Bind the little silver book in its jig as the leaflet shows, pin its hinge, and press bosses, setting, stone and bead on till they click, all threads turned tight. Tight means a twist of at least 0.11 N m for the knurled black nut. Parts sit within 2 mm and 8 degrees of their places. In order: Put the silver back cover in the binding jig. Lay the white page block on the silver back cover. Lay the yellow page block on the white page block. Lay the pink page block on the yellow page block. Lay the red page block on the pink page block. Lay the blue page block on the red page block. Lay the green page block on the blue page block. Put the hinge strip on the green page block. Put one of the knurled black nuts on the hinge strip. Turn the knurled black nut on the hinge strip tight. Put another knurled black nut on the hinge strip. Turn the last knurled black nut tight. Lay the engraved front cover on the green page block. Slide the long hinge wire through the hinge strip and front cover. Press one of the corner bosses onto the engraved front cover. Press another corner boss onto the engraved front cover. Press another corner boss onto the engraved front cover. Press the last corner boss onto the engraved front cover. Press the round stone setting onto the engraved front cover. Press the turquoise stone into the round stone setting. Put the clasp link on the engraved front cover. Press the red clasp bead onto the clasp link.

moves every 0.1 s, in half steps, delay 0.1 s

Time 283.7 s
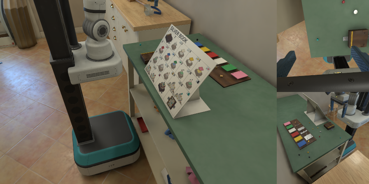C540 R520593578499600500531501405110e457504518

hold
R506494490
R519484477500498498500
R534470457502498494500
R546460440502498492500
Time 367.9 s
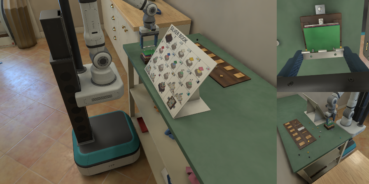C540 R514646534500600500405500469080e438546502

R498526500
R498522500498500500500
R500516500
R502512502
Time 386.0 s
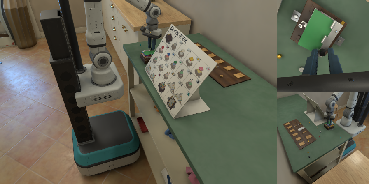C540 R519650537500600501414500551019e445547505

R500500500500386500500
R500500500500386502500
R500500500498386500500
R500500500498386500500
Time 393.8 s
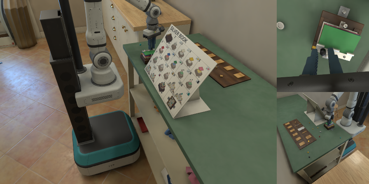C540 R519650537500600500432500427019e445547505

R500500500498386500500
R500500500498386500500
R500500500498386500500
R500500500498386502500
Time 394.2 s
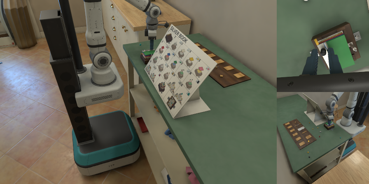C540 R519650537501600500508500400019e445546505

R500500500498386502500
R500500500500386500500
R500500500500386500500
R500498498500386500500
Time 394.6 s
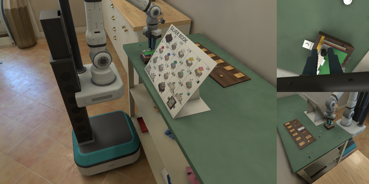C540 R519650537500600500579500439019e445547505

R500500500498386500500
R500500500498386500500
R500500500500386500500
R500498500500386500500
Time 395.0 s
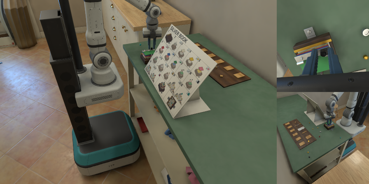C540 R519650537500600500598500518019e445547505

R500498500498386500500
R500500500498386500500
R500500500500386500500
R500500500500386500500
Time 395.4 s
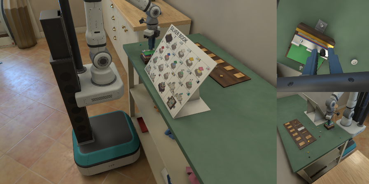C540 R519650537500600500553500585019e445547505

R500500500500394500500
R500500500500432500500
R500500500500474500500
hold
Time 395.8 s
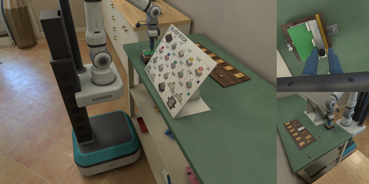C540 R519650537500600501486499599019e445547505

R500500500
R500500500500502500481
hold
hold
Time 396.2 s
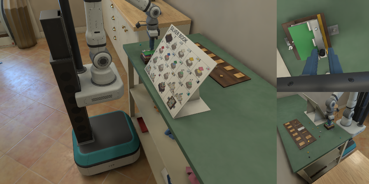C540 R519650537500600501484499599015e445547505

hold
R500500500500506500500
R500500500500546500500
R500500500500588500500
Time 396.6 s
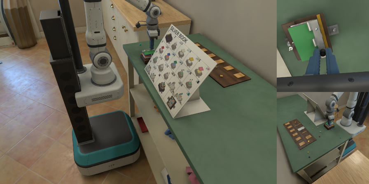C540 R519650537500600501489499599011e445546505

R500500500500610500500
R500500500500614500500
R500500500500614500500
R500500500502614500500
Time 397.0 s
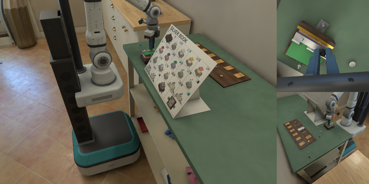C540 R519650537500600500563500577011e445547505

R500500500502614500500
R500500500500614500500
R500500500500614500500
R498500500502614500500
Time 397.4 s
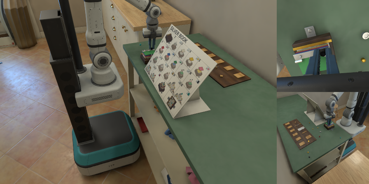C540 R519650537500600500600500505011e445547505

R498500500502614500500
R498500500500614500500
R498500500500614500500
R498500502502614500500
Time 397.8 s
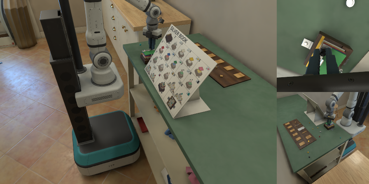C540 R519650537501600500571500430011e445547505

R498500502502614500500
R498500502502614500500
R498500502502614500500
R498500502502614500500
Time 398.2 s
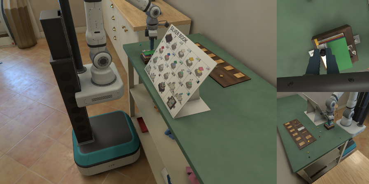C540 R519650537501600500496500400011e445546505

R498500502502614500500
R498500502502614500500
R498500502504612500500
R498500502502612500500
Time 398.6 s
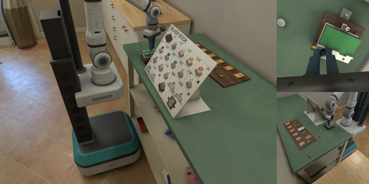C540 R519650537500600500423500436011e445547505

R498500500502614500500
R498500500502614500500
R500500500502614500500
R500500502500614500500
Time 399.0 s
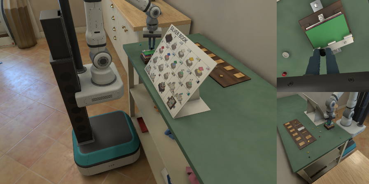C540 R519650537500600501401500513011e445547505

R500500502500614500500
R500500502502606500510
R500500502502568500508
R500498502500526500500
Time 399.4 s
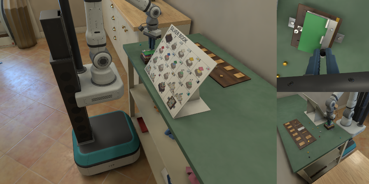C540 R519650537500600500439500579011e445547505

R500498500500504500500
R500500500500492500500
R500500500500454500500
R500500500500412500500
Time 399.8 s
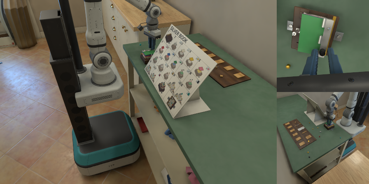C540 R519650537500600500438500578019e445547505

R500500500500390500500
R500500500500386500500
R500500500498386500500
R500500500498386500500
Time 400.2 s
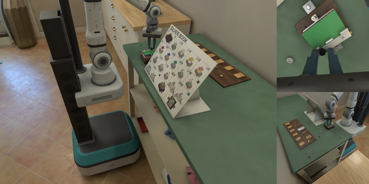C540 R519650537500600501401500512019e445547505

R500500500500386500500
R500500500500386502500
R500498500498386500500
R500498500498386500500
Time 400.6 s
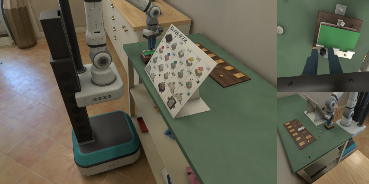C540 R519650537500600500425500434019e445547505

R500500500500386500500
R500500500500386502500
R500500500498386500500
R500500500498386500500
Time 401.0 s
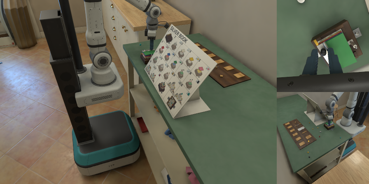C540 R519650537500600501498501400019e445547505

R500500500498386500500
R500500500500386500500
R500500500500386500500
R500500498498386500500
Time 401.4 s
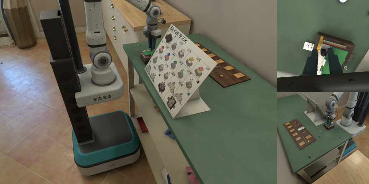C540 R519650537500600501573500431019e445547505

R500500500498386500500
R500498500498386500500
R500498500498386500500
R500500500500386500500
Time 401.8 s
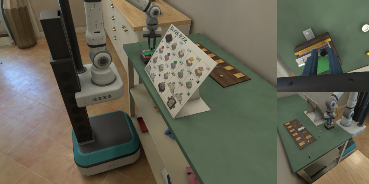C540 R519650537500600500600500508019e445547505

R500500500500386500500
R500500500498386500500
R500500500498386500500
R500500500498386500500
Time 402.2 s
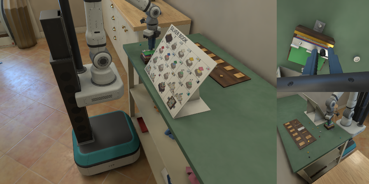C540 R519650537500600500561500579019e445547505

R500500500500386500500
R500500500500394500500
R500500500500434500500
R500500500500474500500
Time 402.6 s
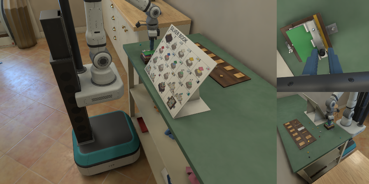C540 R519650537500600501489499599019e445547505

hold
hold
R500500500500502500481
hold
hold
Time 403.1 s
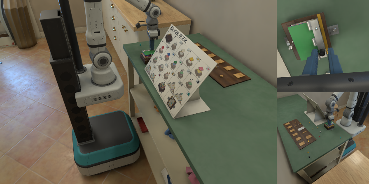C540 R519650537500600501484499599019e445547505

hold
R500500500500508500500
R500500500500546500500
R500500500500588500500
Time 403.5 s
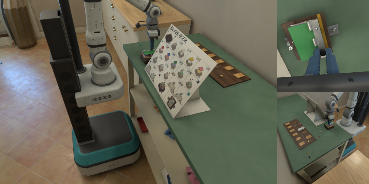C540 R519650537500600501486499599011e445547505

R500500500500610500500
R500500500502612500500
R500500500502614500500
R498500500500614500500
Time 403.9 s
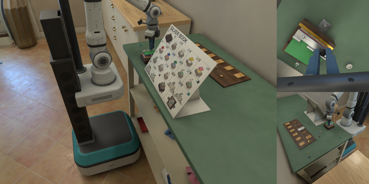C540 R519650537500600501555499584011e445547505

R498500502500614500500
R500500500502614500500
R500500500502614500500
R498500500502614500500
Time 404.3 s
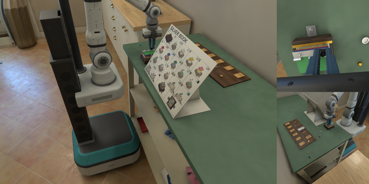C540 R519650537501600501599499516011e445547505

R498500500500614502500
R498500500500616502500
R498500500502616500500
R498500500502614500500
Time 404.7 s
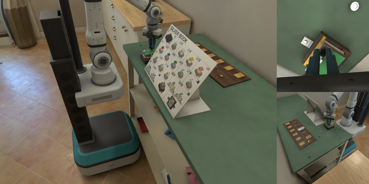C540 R519650537500600500578500438012e445547505

R496500500502614500500
R498500502502614500500
R498500502502614500500
R500500502502614500500
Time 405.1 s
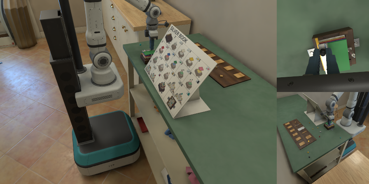C540 R519650537501600500507500400011e445546505

R502500500502616500500
R500500500502616500500
R500500500502614500500
R500500500500614500500
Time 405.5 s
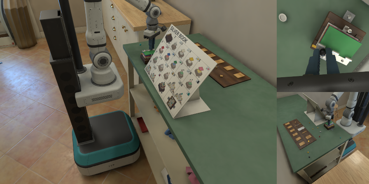C540 R519650537500600500430500428012e445547505

R500500500500614500500
R498500500500614500500
R498500498502614500500
R498500498502614500500
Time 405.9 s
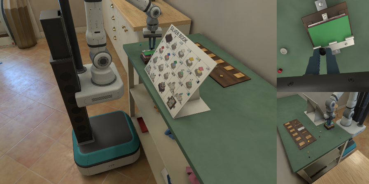C540 R519650537500600500400500503011e445547505

R498500500500616500500
R498500500500608500500
R498500500500568500500
R498498500500526500500
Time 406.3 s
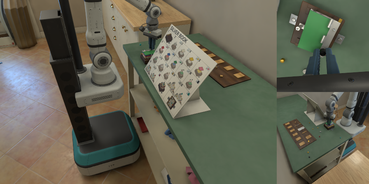C540 R519651537500600500433500575011e445547505

hold
hold
R498500502500500500510
R498500502500500500508
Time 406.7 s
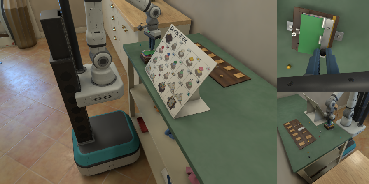C540 R519650537500600500443500582011e445547505

hold
hold
R500498500500492500500
R500498500500454500500
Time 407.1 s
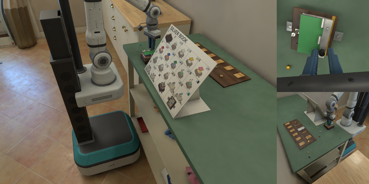C540 R519651537500600500442500582019e445546505

R500500500500412500500
R500500498500390502500
R500500498500388502500
R502500500500388500500
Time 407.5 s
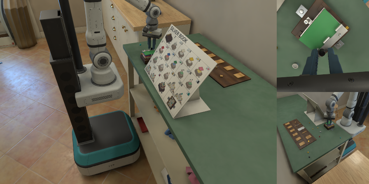C540 R519650537500600500405500532019e445547505

R500500500498386500500
R500500500498386500500
R500500500500386500500
R500500500500386500500
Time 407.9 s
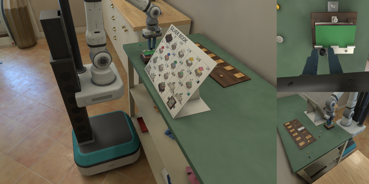C540 R519650537500600500412500452019e445547505

R500500500498386500500
R500500500498388500500
R500500500500388500500
R500498500500386502500
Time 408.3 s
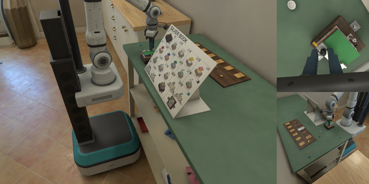C540 R519651537501600500476501403019e445547505

R500498500498386500500
R500500500498386500500
R500500500498394500500
R500500500500432500500
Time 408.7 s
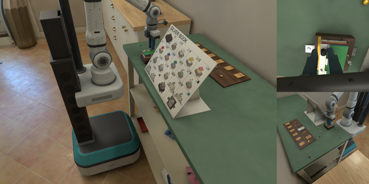C540 R519650537500600500555500417019e445547505

hold
hold
R500500500500500500481
hold
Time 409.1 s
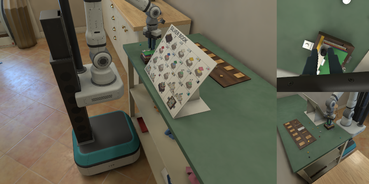C540 R519650537500600501571500429019e445546505

hold
hold
hold
hold
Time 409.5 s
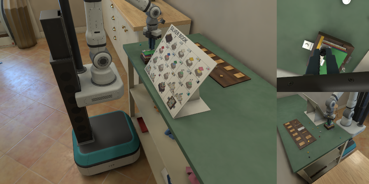C540 R519650537500600501571500430011e445546505

R498500500500508500500
R498500500500546500500
R500500500500588500500
R500500502502610502500
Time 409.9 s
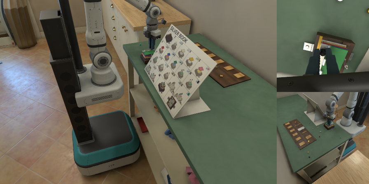C540 R519650537501600500554500416012e445546505

R500500502502614500500
R498500500502614500500
R498500500502614500500
R500500502502614500500
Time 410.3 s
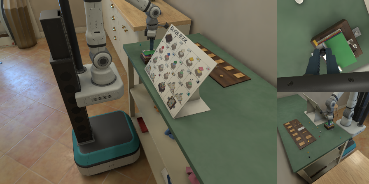C540 R519650537500600500475501403012e445547505

R502500502500614500500
R500500500500614500500
R500500500502614500500
R500500500502614498500
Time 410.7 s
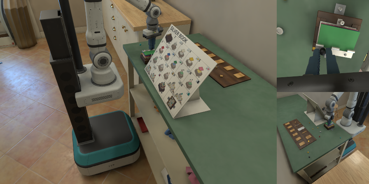C540 R519650537500600500412500453012e445547505

R498500498500614500500
R498500498500614500500
R498500498502614500500
R498500500502614500500
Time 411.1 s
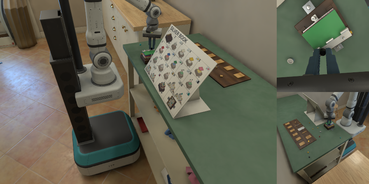C540 R519650537500600500406500533012e445547505

R498500500500608500500
R498500500500568500500
R498500500500526500500
hold
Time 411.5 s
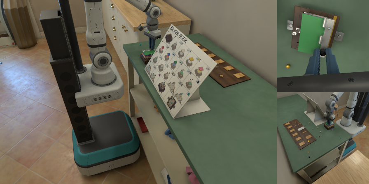C540 R519650537501600500442500581011e445547505

hold
R498502502
R498506502
R498510502
R498514502
hold
